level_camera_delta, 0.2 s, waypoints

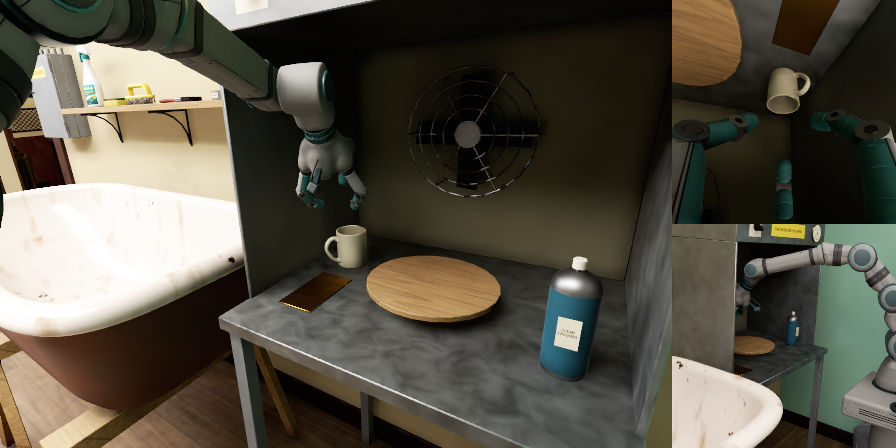R -5 216 847, 16 82 55, -72 -29 63, 75, tips 0 -47 179, 41 23 179, -41 24 178. Camera 431, -2 32 95, 100 5 0

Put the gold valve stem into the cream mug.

R500500498500500500499t500500500i500500500m500500500
